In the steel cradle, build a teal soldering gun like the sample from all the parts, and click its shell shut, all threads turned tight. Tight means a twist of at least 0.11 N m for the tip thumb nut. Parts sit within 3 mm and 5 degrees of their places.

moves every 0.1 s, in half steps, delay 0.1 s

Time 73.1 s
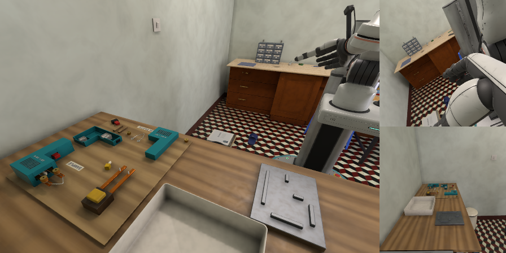C531 R640539469457547577588502548136t521485675i530648677m506649678r482650673l460647646e707464463

hold
Ri499500500m500497500
Ri497500500m500473498r500485502l500497502
Ri494500500m501438479r501441491l502469509
Ri493500499m502424446r502417458l509424494
Rm503447440r503432425l510415454
Rm502479459r502470436l506448436
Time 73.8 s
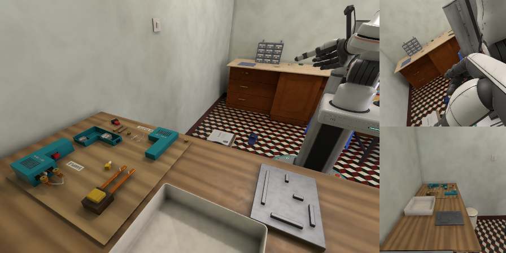C531 R640539469457547577588502548109t521484675i524647677m507583653r483586659l464606654e707464463

Rl501487452
Rm500499491r501500492l500501482
Rm500500493r501500497l501500497
Rl501500497 B502498500
Rl501500497 B505494500
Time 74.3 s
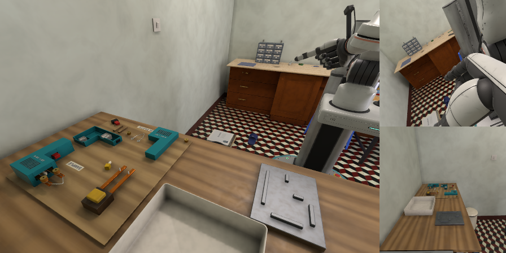C531 R640539469457547577588502548097t521484675i522643678m509562607r486557595l469554589e707464463

B511487500
Rl501501498 B517480500
B523473500
Rl500501499 B527468500
B531463501
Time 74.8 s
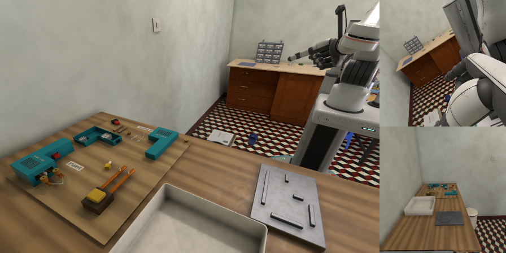C531 R630539468456547577587502548097t521484675i522643678m509562605r486557594l470555585e697464462

B534460501
B538455500
B541452500
R498500501 B544449501
B544448501
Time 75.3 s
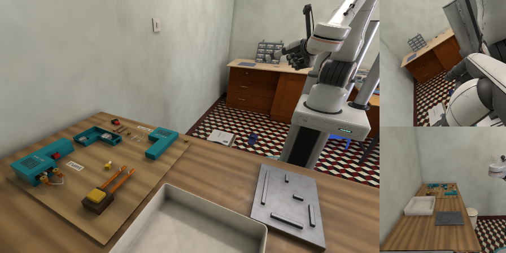C531 R596539464456547577587502548097t521484675i522643678m509562605r486557594l470555585e659464458

B544448500
B545448500
B544448501
B543450501
B541452500
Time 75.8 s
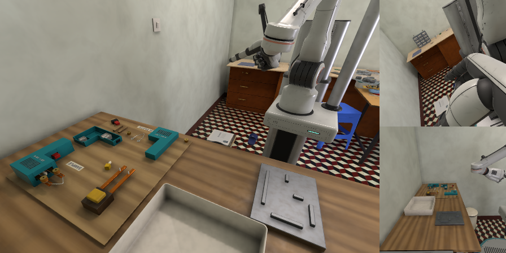C531 R561539461456547577587502548097t521484675i522643678m509562605r486557594l470555585e629464455

B538455500
B534459501
B530464501
B527469500
B521475500
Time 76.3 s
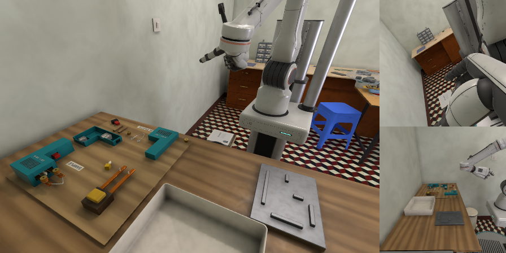C531 R530539457456547577587502549097t521484675i522643678m509562605r486557594l470555585e597464452

B517480500
B511487500
B505494500
hold
hold
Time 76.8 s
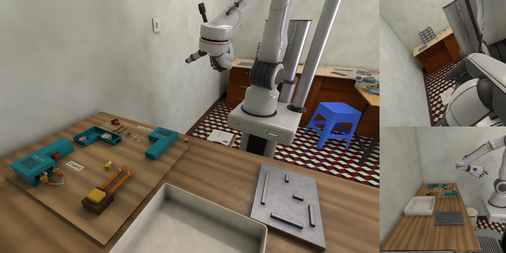C531 R518539456456547577587502548097t521484675i522643678m509562605r486557594l470555585e585464451

hold
hold
R497500499i500501500
R489500493498496494500t500506501i500496500
R476502488494494489500t500511501i500490500
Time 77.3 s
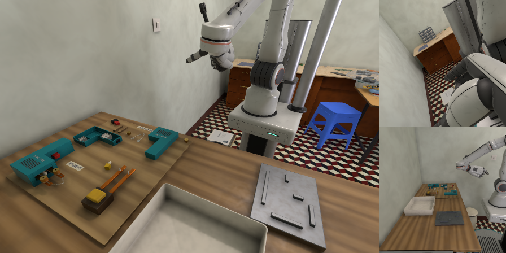C531 R518539456456547576587502549097t521485675i522643678m509562605r486557594l470555585e585464451

R459506477491488482500t500514501i500488500
R446508469489484476500t500513500i500489500
R435510465486480473500t500512500i500488500
R433512463485478471500t500512500i500496500
R432512462485478471500t500506500i500496500
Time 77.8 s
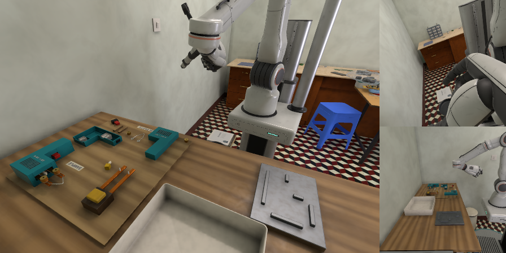C531 R506541449458561567581491559069t522504677i522626678m509562605r486557594l470555585e579465446

R432512462486476473500t500504500
R433514463486474475500t500509500i500489500m500500498r500501498l500500498
R435514463486474475500t499501500i499499500m500499500r500501500l500500499
R432516462486474475500t500499500m500500501
R433516463486472475500m500500501
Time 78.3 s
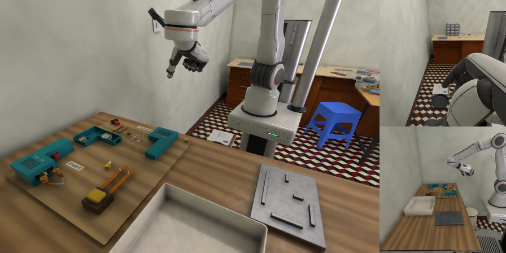C531 R488547437465579550563480576053t521515677i522617678m509562604r486557593l470555584e569467438

R431516464487470477500
R433516465487472477500
R433516465488470479500
R433518465488470479500
R433518465488468479500
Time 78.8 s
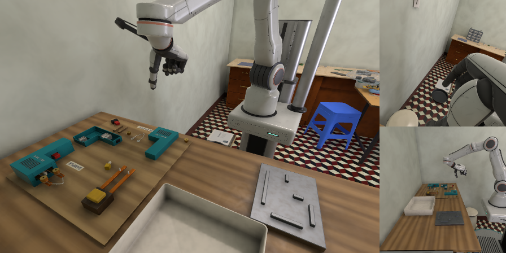C531 R468553425477592531533478592059t521512677i521621678m509562605r486557594l470555584e556473430

R434518467488468481500
R435518469489468483500
R433518470491466482500
R433520470492466484500
R434520472492466484500
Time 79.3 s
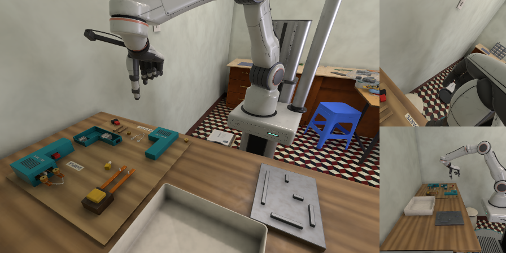C531 R450560415490598518501482598059t522512677i521621678m509562605r486557594l470555584e545479425

R435520475492466486500
R433520476492464486500
R436520477493464488500
R437522479494466489500
R435524480496464489500
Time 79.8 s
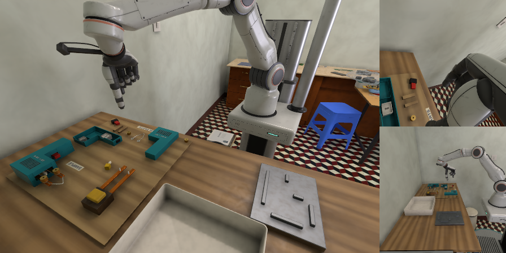C531 R432566407502599511467490594059t522512677i521621678m509562605r486557594l470555584e534488422

R436524484496464491500
R437524485497464493500
R437526487497462493500
R437530487499462492500
R437530492500464496500
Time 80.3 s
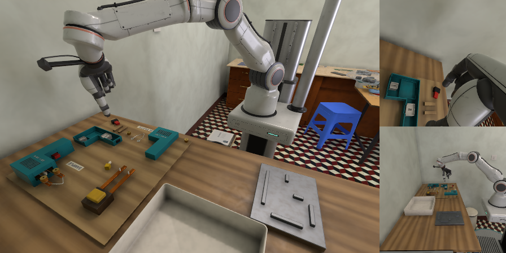C531 R416574403510599511439497579059t522512677i521621678m509562605r486557594l470555584e526497420

R438536494501464497500
R443540496501464497500
R452544497502470499500
R461544498500476500500
R480538497501484502500
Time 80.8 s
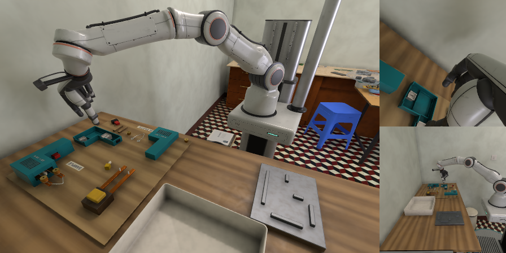C531 R399586401512598518416501554059t522512677i521621678m509562605r486557594l470555584e515510420

R493528498499492503500
R500514500
hold
hold
hold
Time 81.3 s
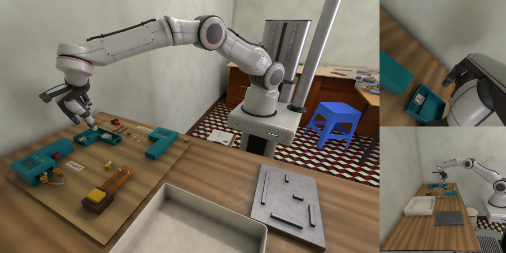C531 R397591401511598518413501549059t522512677i521621678m509562605r486557594l470555584e515511420

hold
hold
R504496500
hold
R504496500
hold
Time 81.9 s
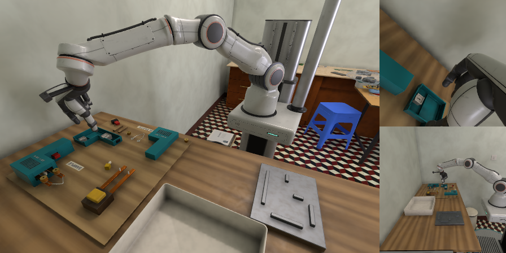C531 R397591401511598518413500549059t522512677i521621678m509562605r486557594l470555584e515510420

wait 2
R502502499
R504506499
R504508499
R504508499
R502508499
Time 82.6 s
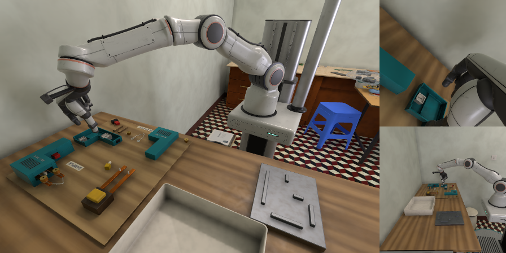C531 R397593401511598518413500549059t522512677i521621678m509562605r486557594l470555584e515510420

R502508499
R504508499501500502500
R504508499
R504506499
R502508499
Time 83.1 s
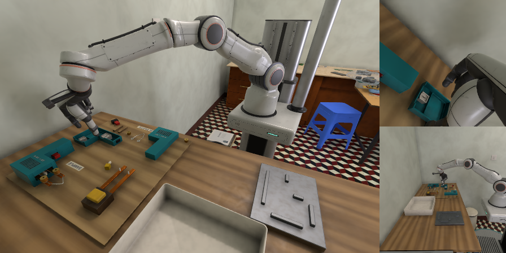C531 R398596400510598518413500549059t522512677i521621678m509562605r486557594l470555584e515511419

R502508499
R502508499
R502508499
R502508499
R503508501
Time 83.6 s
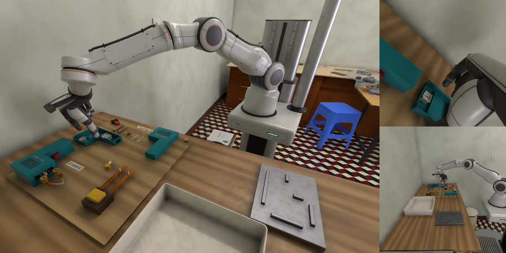C531 R397599400510598518413500549059t522512677i521621678m509562605r486557594l470555584e515512419

R503508501
R502508499
R502506499
hold
R503500501
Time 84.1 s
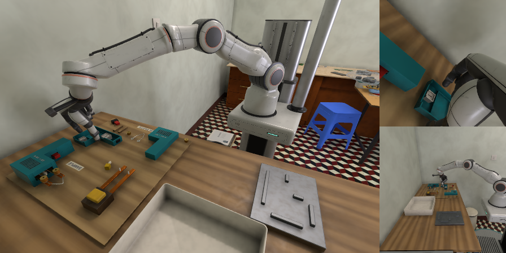C531 R397601400510598518413500549059t522512677i521621678m509562605r486557594l470555584e514513419

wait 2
Rt500503500i501498500
Rt500506500i501496500
Ri500496500
Rt500505500i500496500
Rt500504499i500495500
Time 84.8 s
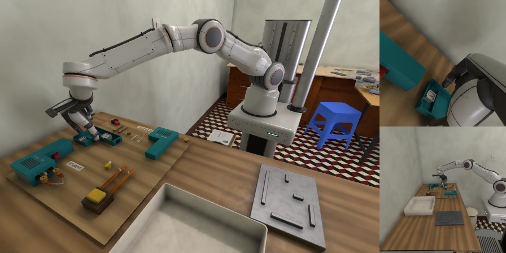C531 R397602400510598518413500549052t522516677i522618678m509562605r486557594l470555584e514513419

Rt500504498i500495499
Rt500504495i500495495
Ri500498499
Rt500511501i501490500m500500498r499500498l501500499
Rt501522501i502478500m500499495r499500496l501501496
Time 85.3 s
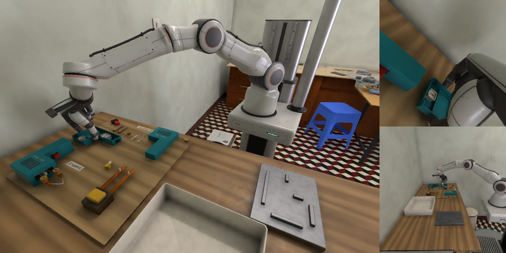C531 R397602400510598518413500549046t522521672i521613676m509562605r486557594l470555584e514513419

Rt502530498i503469495r500500496
Rt502530496i503470495m500500495r500500496l501501496
Rt503531494i503469494m500500495r500500496l501501497
R503498501r500501496l501501497
Rm500500496r500501496l500501497
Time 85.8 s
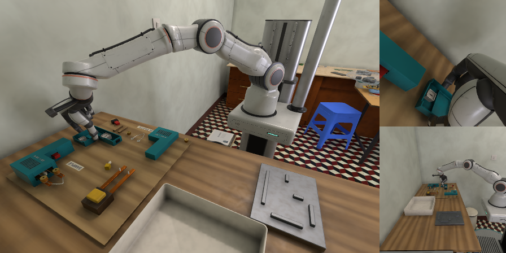C531 R397602400510598518413500549043t521523676i522611678m509562598r486557588l470557579e514513419

R503494501m501500496r500501496l500501497
R504474499501498502500t502530494m501500496r500501496l500501497
R507450495499498503500m500501496r499501496l500501497
R523432476493494511500
R542432458490488519500m500502498r499502498
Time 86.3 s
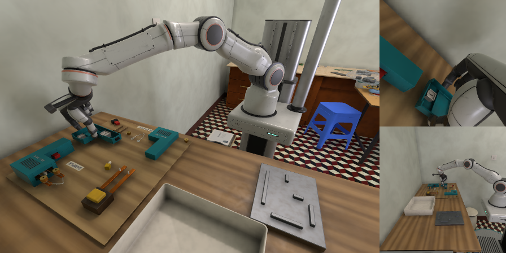C531 R398597399509598518413499548043t522523676i522611678m509562592r486559582l469559574e516510419

R555436443486482525500
R563448436485480527500
R571460433484480525500
R575466431482480522500
R577470432482478520500
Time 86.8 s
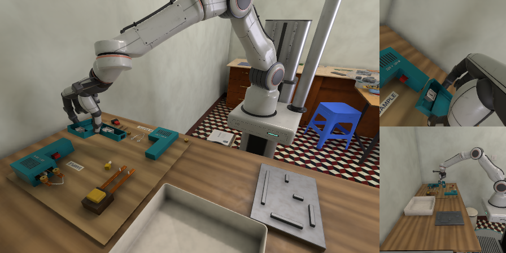C531 R413581381483598503407483533044t522523676i522611678m509564590r485560580l469559573e541482424

R579474432484478519500
R580478434487478516500
R579480436488478513500
R583480437489478511500
R583482441490478508500
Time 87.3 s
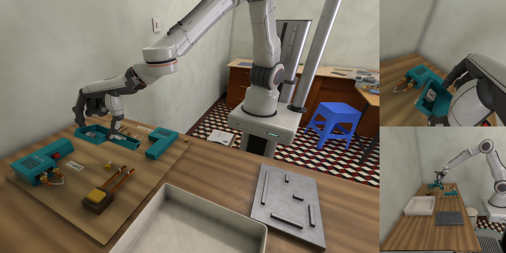C531 R432575363468594486406471518044t522523676i522611678m509564590r485560580l469559573e555474427

R584484440493476505500
R584484445495478504500
R587484446497478503500
R587486448500476500500
R586488450502476499500
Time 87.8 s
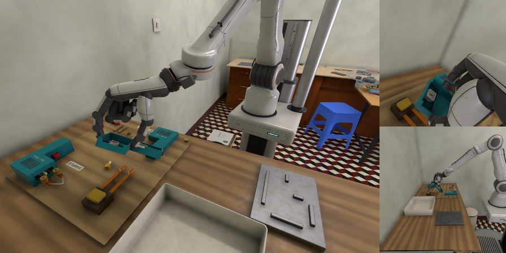C531 R458570345467590474406465497044t522523676i522611678m509564590r485560580l469559573e569468433

R589488452502476499500
R592490455504476499500
R593492458504476499500
R597492461502474499500
R594494465502474499500
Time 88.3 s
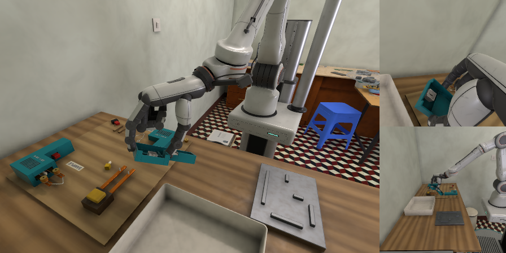C531 R481568333472591470409465477044t522523676i522611678m509564590r485560580l469559573e576466437

R596496466504474499500
R598496470504474499500
R597498474504474500500
R596500477506474500500
R599502478509474496500
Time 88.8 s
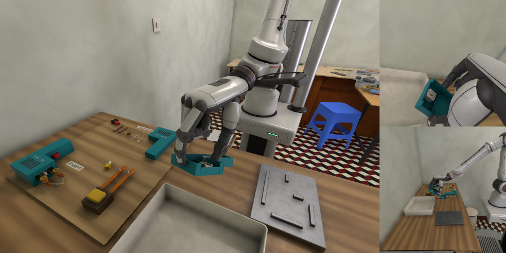C531 R509567324478592467418465455044t522523676i522611678m509564590r485560580l469559573e583465444

R602504481514472497500
R601508485516472496500
R598512487518472496500
R598516489520472497500
R598522493522472496500
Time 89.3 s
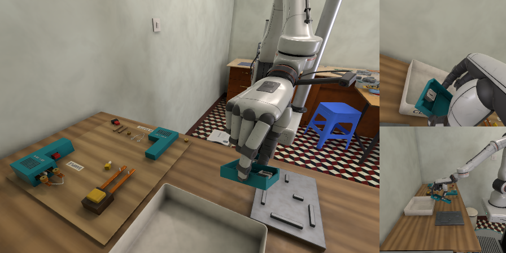C531 R538569319487596475432473432044t522523676i522611678m509564590r485560580l469559573e586464449

R595532496524474495500
R587540497522474496500
R570546499518480497500
R548550501516486496500
R526544501509492496500
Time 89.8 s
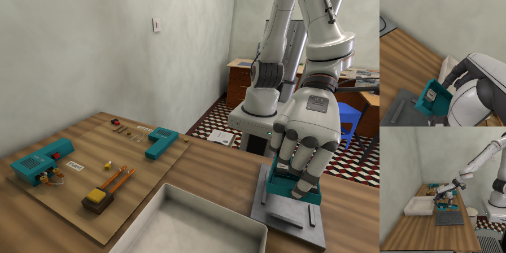C531 R562579319491599491450488414044t522523676i522611678m509564590r485560580l469559573e586465445

R509532501503496497500
R501516502501498497500
hold
hold
hold
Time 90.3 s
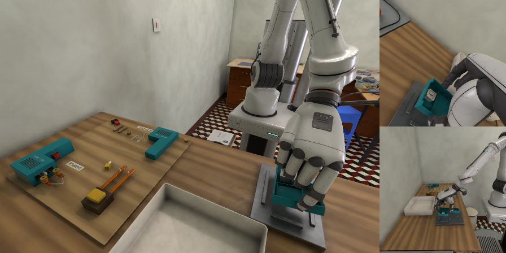C531 R566587320493600496453493412044t522523676i522611678m509564590r485560580l469559573e586465439

hold
hold
R497498503
hold
R497498503
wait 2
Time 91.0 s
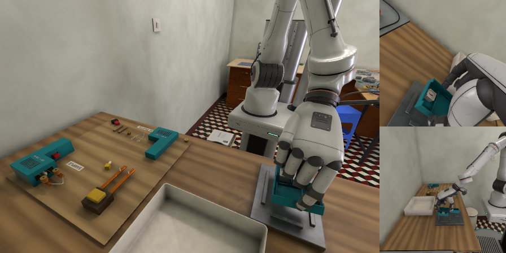C531 R566586320494600496453493412044t522523676i522611678m509564590r485560580l469559573e586465440

hold
R499502503
R498506505
R498510507
R498508507
R498508505503500501500
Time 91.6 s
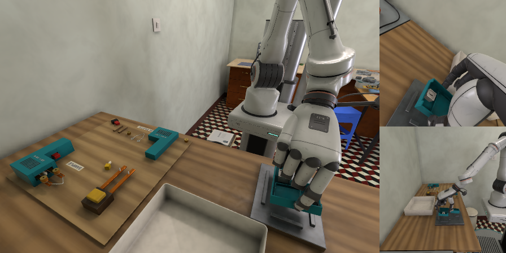C531 R565588321494600496453493412044t522523676i522611678m509564590r485560580l469559573e586465439

R498508505
R498508507
R498508507
R498510505
R499510503
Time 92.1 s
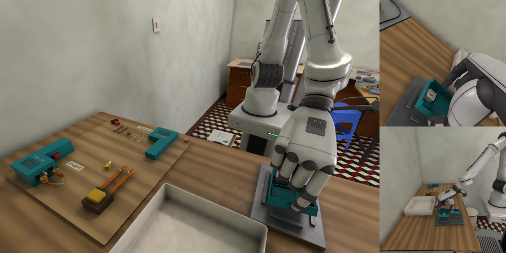C531 R565590322493600497453494412044t522523676i522611678m509564590r485560580l469559573e585465438

R499510503
R501510502502500499500
R499510503504496499500
R499508503506490498500
R499508503507490495500
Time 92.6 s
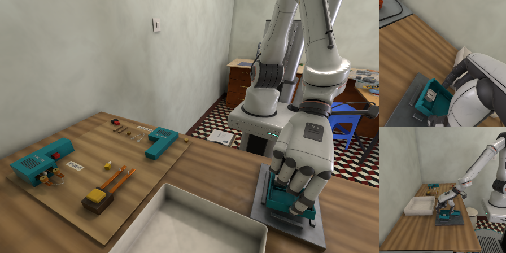C531 R565594322493600498454496411044t522523676i522611678m509564590r485560580l469559573e585466436

R496506500506498498500
R490504497504502499500
R494502496504502500500
R496502495504502505500
R500504496504502509500
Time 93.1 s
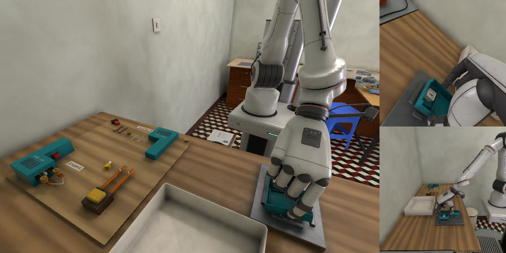C531 R564596321495600504457501410044t523523676i522611678m509564590r485560580l469559573e584466433

R504506499506500515500
R506508498508500516500
R507510497508500514500
R506506500504500511500
R504502500502500506500
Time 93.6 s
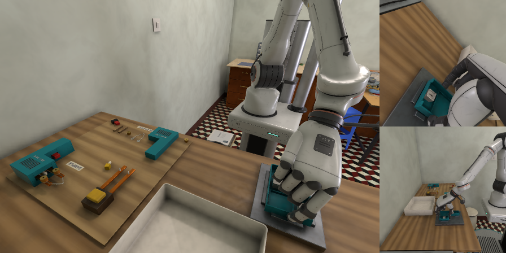C531 R565598321482598510456501410044t522522676i522610678m509564590r485560580l469559573e586468427

R503502501
hold
hold
Rt501519497i502482497
Rt500503500i500497500
